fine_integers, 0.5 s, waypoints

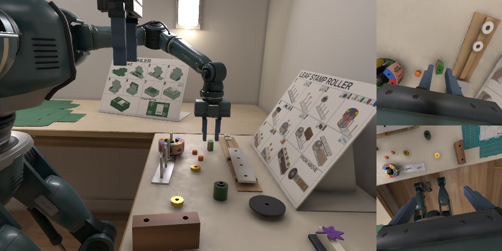R 317 -153 305, 0 0 -100, 0 -100 0, 110. L 527 160 45, 1 -1 -100, 100 -1 1, 28. Base. Camera 410 -676 328, 5 96 -28, 100 -4 3
31731,-15325,30484,31414,-9,-4,11000,52690,16021,4536,22228,22045,55,2822,0,0,0

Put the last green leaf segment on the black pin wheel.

31735,-15322,30484,31413,-8,-4,11000,52695,15990,3830,22237,22007,74,2522,-19,-11,1
